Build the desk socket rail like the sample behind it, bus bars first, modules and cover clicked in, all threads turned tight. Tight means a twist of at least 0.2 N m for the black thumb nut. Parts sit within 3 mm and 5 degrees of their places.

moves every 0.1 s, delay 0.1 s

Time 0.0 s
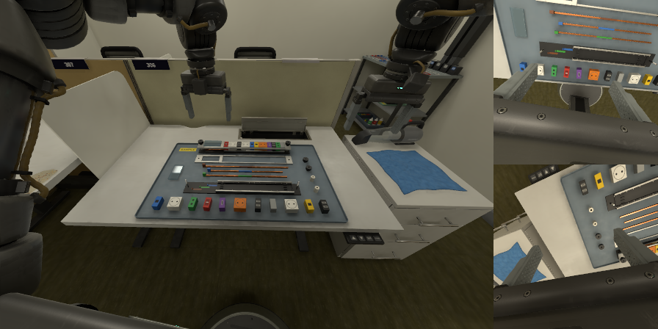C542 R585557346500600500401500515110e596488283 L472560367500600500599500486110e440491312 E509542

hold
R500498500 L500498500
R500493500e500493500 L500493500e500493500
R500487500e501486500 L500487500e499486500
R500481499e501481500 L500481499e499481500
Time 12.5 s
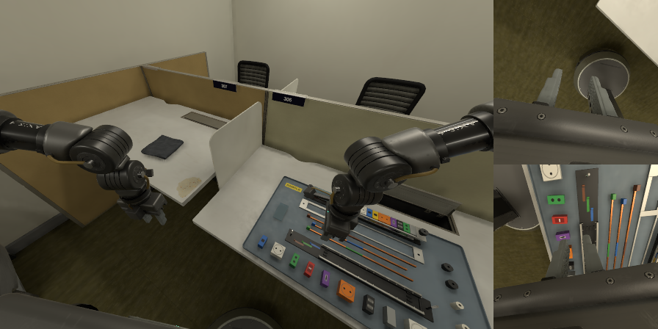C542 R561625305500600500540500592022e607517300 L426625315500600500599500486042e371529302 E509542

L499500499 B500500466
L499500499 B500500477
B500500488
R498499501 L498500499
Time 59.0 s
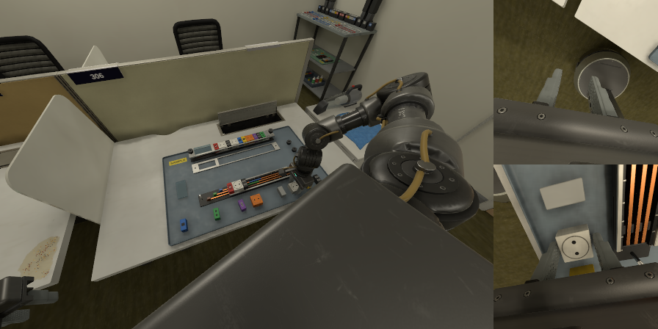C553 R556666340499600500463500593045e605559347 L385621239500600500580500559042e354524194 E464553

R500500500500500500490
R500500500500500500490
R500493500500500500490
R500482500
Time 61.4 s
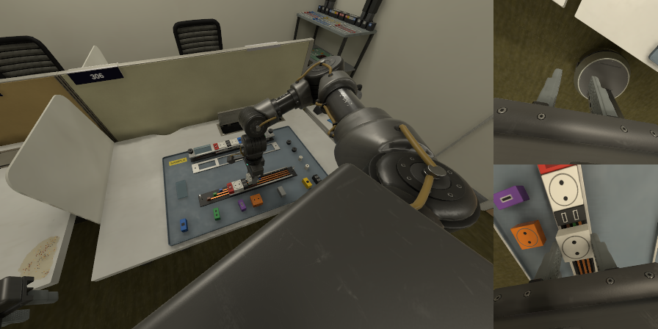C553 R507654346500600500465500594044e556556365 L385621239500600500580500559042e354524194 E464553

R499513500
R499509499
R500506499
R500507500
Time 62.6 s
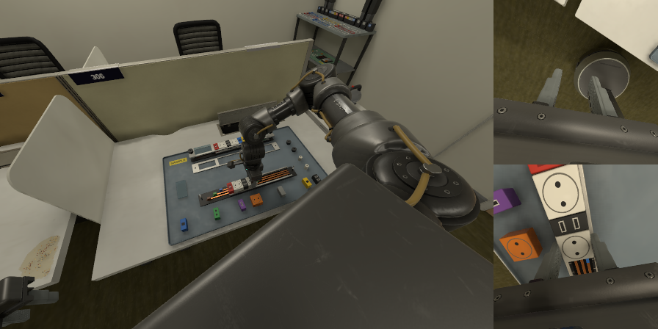C553 R506662346500600500466500594044e554561365 L385621239500600500580500559042e354525195 E464553

R501498500
hold
hold
hold
R501498500500500499512
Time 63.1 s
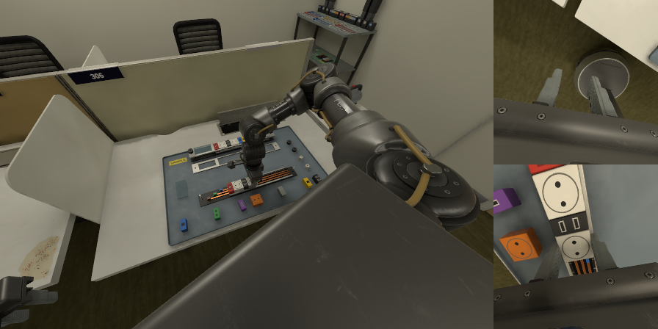C553 R506662345500600500466500594044e555560364 L385621239500600500580500559042e354524194 E464553

hold
R500498500
hold
R500498500
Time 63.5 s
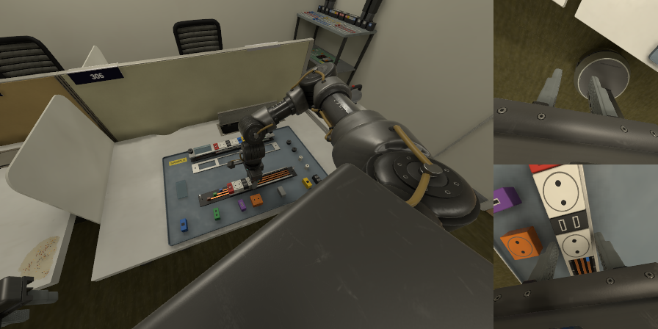C553 R506661345500600500466500594056e554560365 L385621239500600500580500559042e354524194 E464553

R500489500
R499479499500500500504
R491480493
R480487486
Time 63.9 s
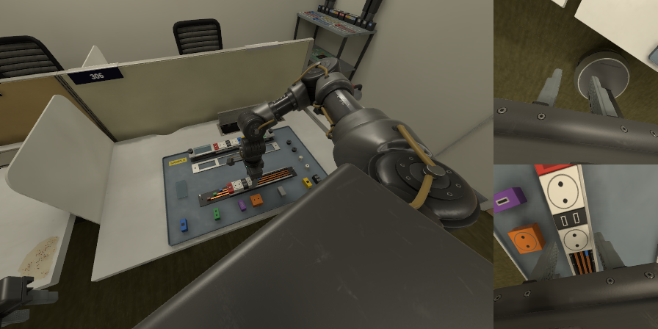C553 R506655345500600500466500594056e555557365 L385621239500600500580500559042e354524194 E464553

R468494478500500500500
R459499472
R455500468
R455500468500501500500
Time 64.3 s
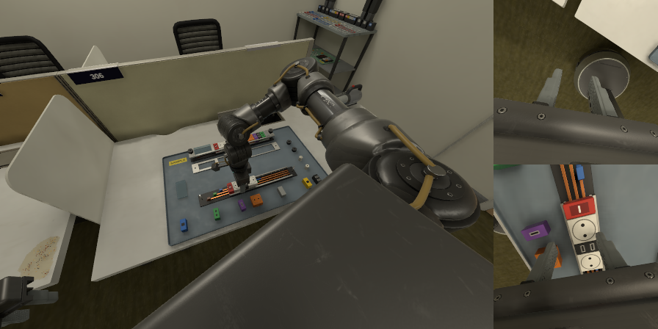C553 R491653335500600500466500594060e540556364 L385621239500600500580500559042e354524194 E464553

R456500468e444502485
R456500468
R456500469
R456500469
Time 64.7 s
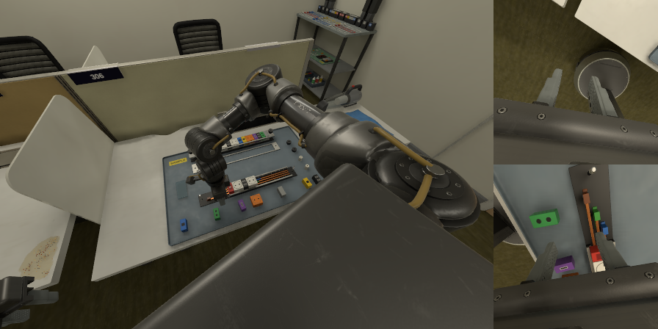C553 R474653322500600501467500594060e515558358 L385621239500600500580500559042e354524194 E464553

R455500468e450496472
R456500468500501500500e451489469
R456500469
R457501470
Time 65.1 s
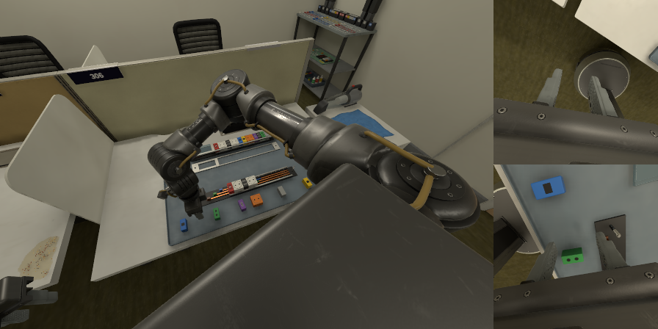C553 R452653307501600500468500595060e493557346 L385620239500600500580500559042e354524194 E464553

R465508475
R476514483500500501500
R488510492
R497503498
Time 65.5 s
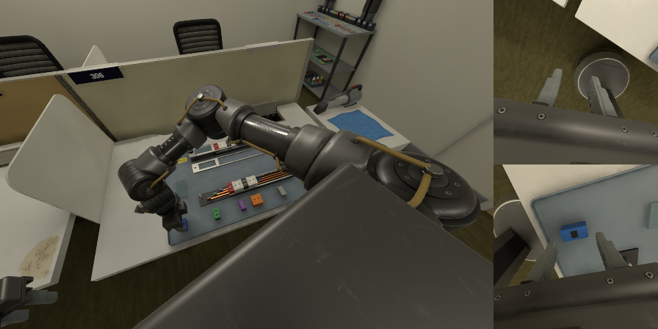C553 R439657297500600500468500595060e480560333 L385620239500600500580500559042e354524194 E464553

hold
hold
R500510500499501500500
R500520500
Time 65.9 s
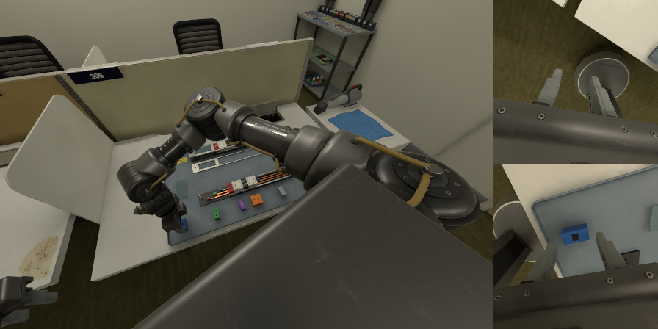C553 R438657297500600500468500595060e479560332 L385620239500600500580500559042e354524194 E464553

R500520500
R501514500
R500507500
hold
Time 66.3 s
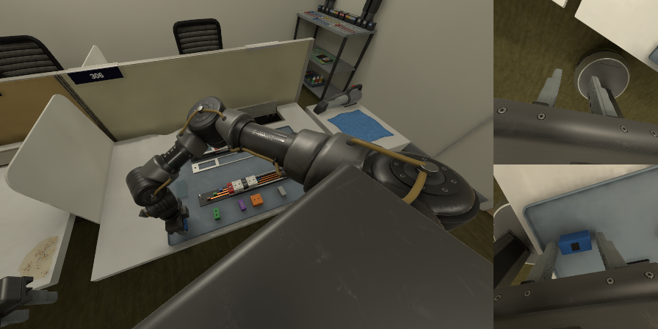C553 R439665297500600499469501595060e480566331 L385620239500600500580500559042e354524194 E464553

R500500500
R501500500500500500460
R501500500500500500460
R500500500500500500460
R500500500500500500460
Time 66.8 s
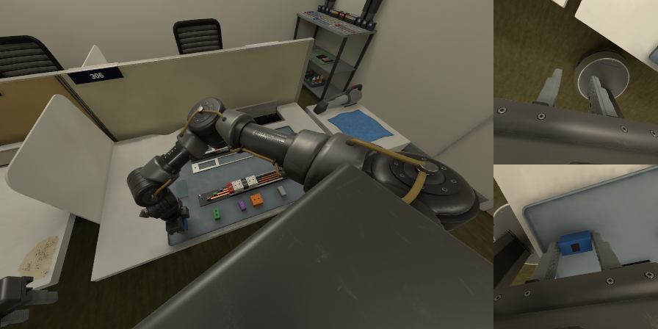C553 R439665297500600500469500595045e480566331 L385620239500600500580500559042e354524194 E464553

R500498500500500500490
R500488500500500500490
R502477501500500500490
R509470506
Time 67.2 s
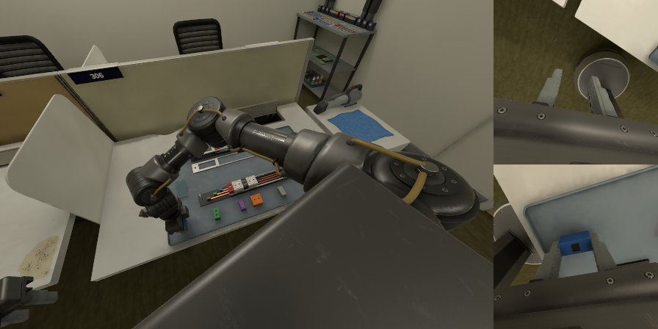C553 R439664297500600500469500595044e480565331 L385620239500600500580500559042e354524194 E464553

R519469513
R531478521
R541490527
R544497529
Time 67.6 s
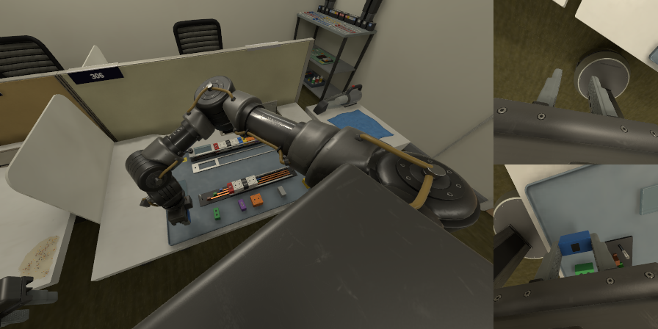C553 R446651303500600500469500595044e487556340 L385620239500600500580500559042e354524194 E464553

R544499530500499500500e540493529
R544500529
R544500529
R544500529
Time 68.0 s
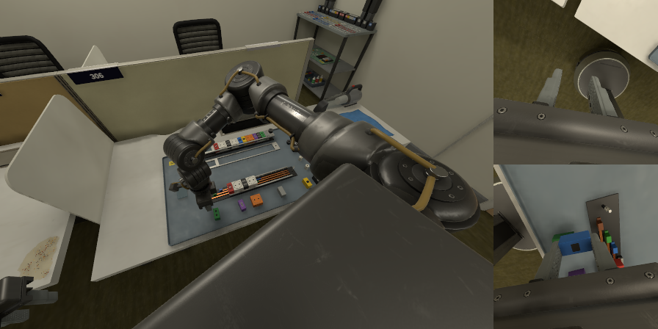C553 R465651315499600500468500595044e504554353 L385621239500600500580500559042e354524194 E464553

R545500529500499499500
R544500529
R543500529
R544500529e554493511
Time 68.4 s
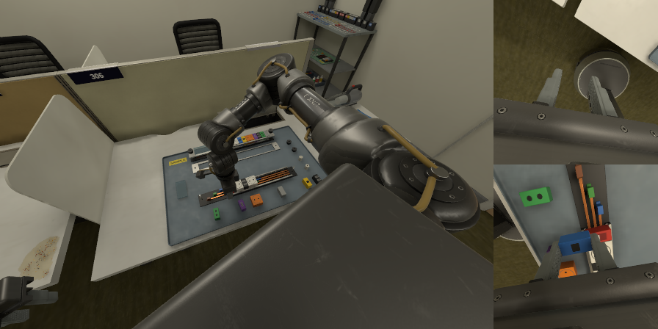C553 R484651328500600500467500594044e526553362 L385621239500600500580500559042e354524194 E464553

R543500529500499500500
R544500529
R542501528
R534505523
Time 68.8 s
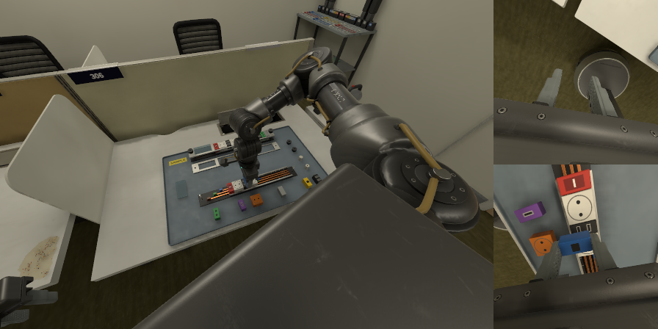C553 R504651341500600499466500594044e551551365 L385620239500600500580500559042e354524194 E464553

R524509516
R512506508
R504502503
hold
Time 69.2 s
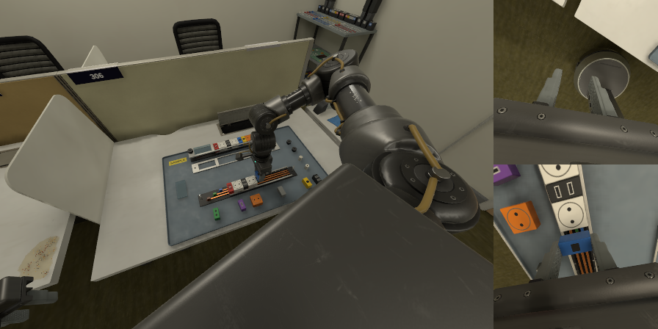C553 R515653348500600499466500594044e564552364 L385620239500600500580500559042e354524194 E464553

hold
R499508500
R499516500501499500500
R499517499
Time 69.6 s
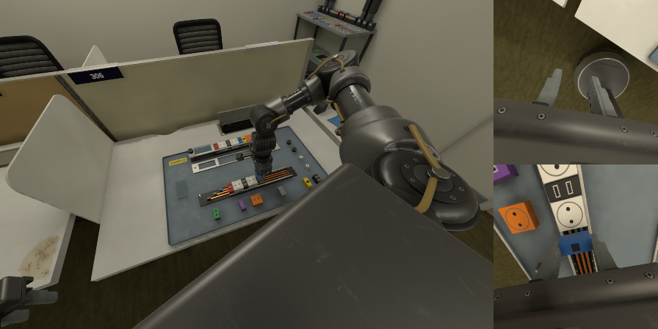C553 R515655349500600500466500594044e564553364 L385620239500600500580500559042e354524194 E464553

R498513499
R499509499e496504500
R500506500e496501500
R500507500
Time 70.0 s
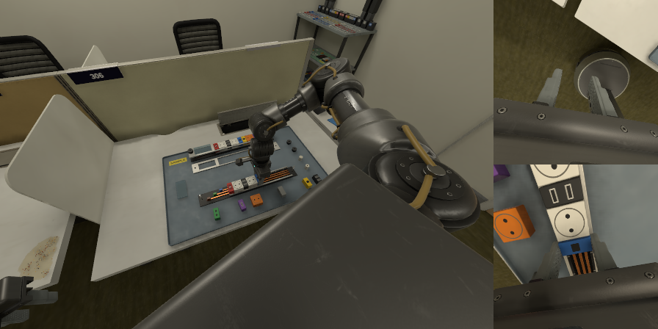C553 R514661348500600501465500594044e562557364 L385621239500600500580500559042e354524194 E464553

R500509500
R500513500
R500516500
hold
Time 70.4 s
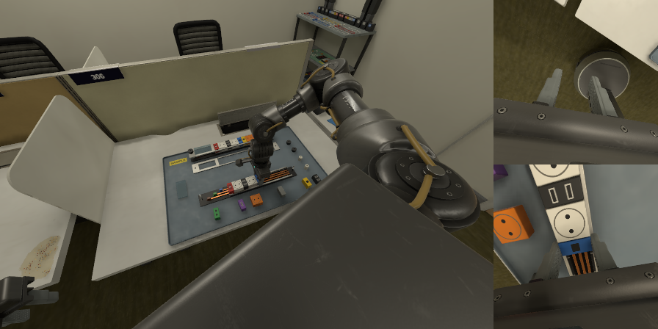C553 R514662349500600501465499594044e561557365 L385621239500600500580500559042e354525195 E464553

hold
R500509500
R500504500
R500500500
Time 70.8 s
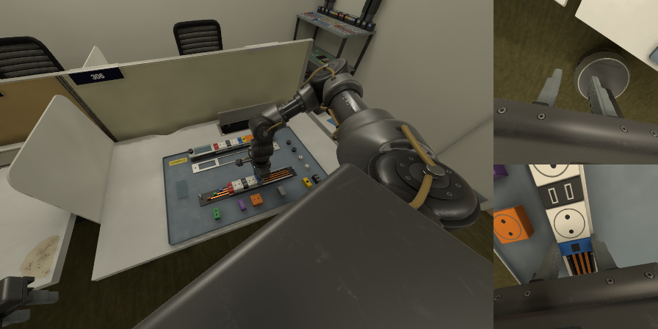C553 R514662349500600501465500594044e561557365 L385621239500600500580500559042e354525195 E464553

R500498500
hold
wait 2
R500498500500500500512
hold
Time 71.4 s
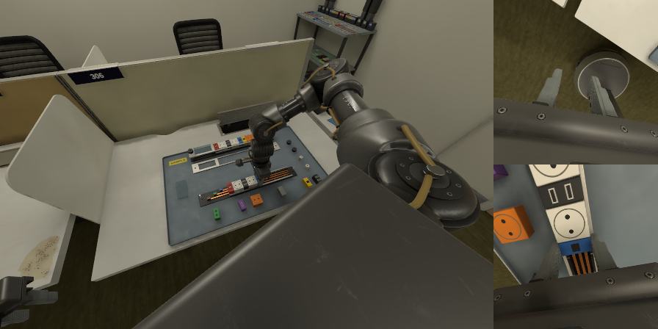C553 R514662348500600500465500594044e562557364 L385621239500600500580500559042e354524194 E464553

hold
hold
R500498500
R500489500
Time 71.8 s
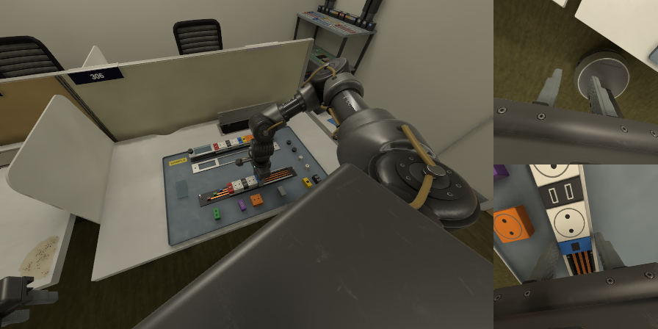C553 R514661348500600500465500594056e562557364 L385621239500600500580500559042e354524194 E464553

R502480500500500500504
R512480499
R524487498
R538495498500499500500
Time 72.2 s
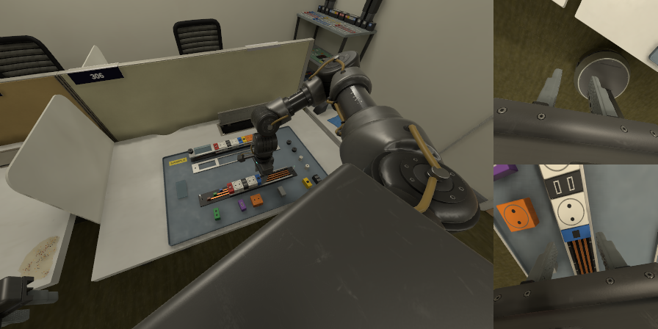C553 R518654348500600501465499594060e566553364 L385621239500600500580500559042e354524194 E464553

R548499498
R553500498499499500500
R551500498
R552501497500499500500
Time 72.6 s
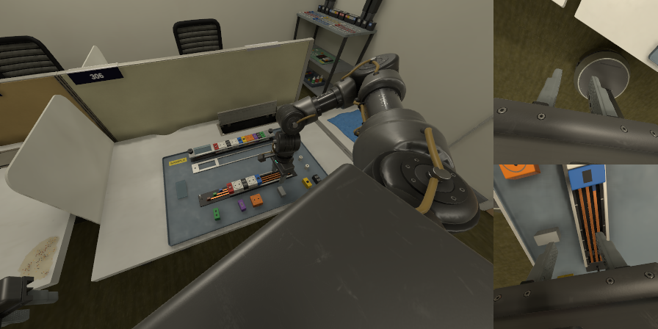C553 R538653347500600500464500593060e586552358 L385621239500600500580500559042e354524194 E464553

R552500497500498500500
R552500498
R551502498500499500500
R542509498
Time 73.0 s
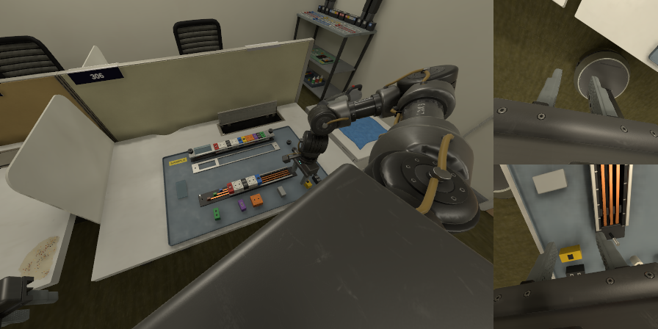C553 R558653347500600500462500593060e611552344 L385621239500600500580500559042e354524194 E464553

R530514498
R515510500
R504503501
hold
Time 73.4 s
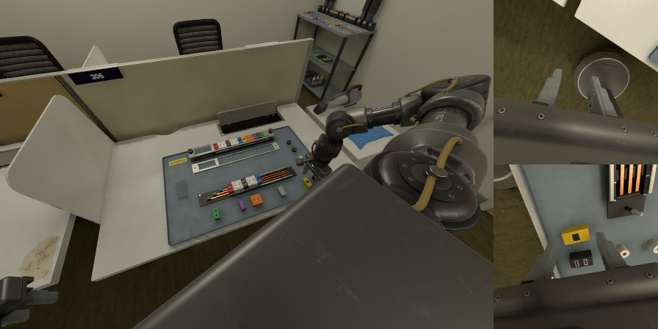C553 R571657346499600500462500592060e621553334 L385621239500600500580500559042e354524194 E464553

hold
R500511499500499499500
R500521500
R500520501
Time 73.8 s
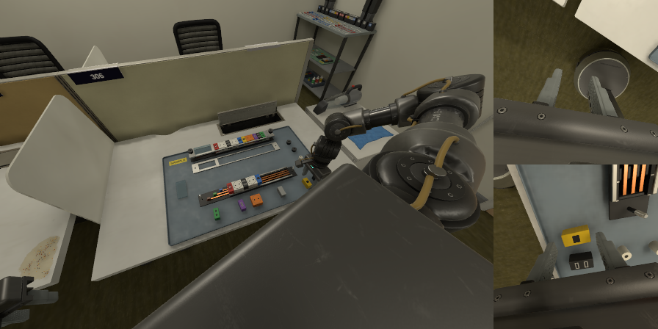C553 R571661346500600500461500592060e620553335 L385621239500600500580500559042e354524194 E464553

R500513501
R500506499
R500502499
hold
